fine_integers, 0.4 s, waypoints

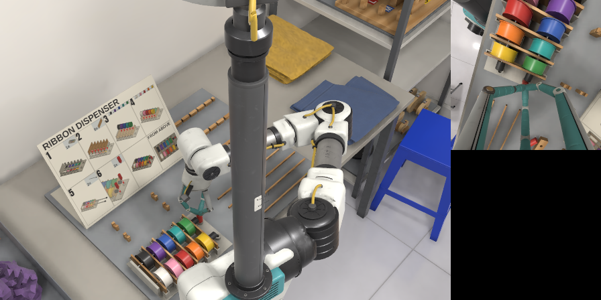R 434 -146 74, 1 0 -100, 99 11 1, 0, tips 0 -6 198, 4 1 199, -4 1 199. Base. Camera -428 312 1449, 56 -36 -75, -54 -84 0
43427,-14631,7448,20942,23331,70,0,0,-569,19838,391,115,19853,-397,63,19850,0,0,0

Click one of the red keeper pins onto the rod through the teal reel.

43234,-14578,7483,21058,23373,-104,0,0,-416,19931,185,165,19897,-263,180,19900,50,-9,3
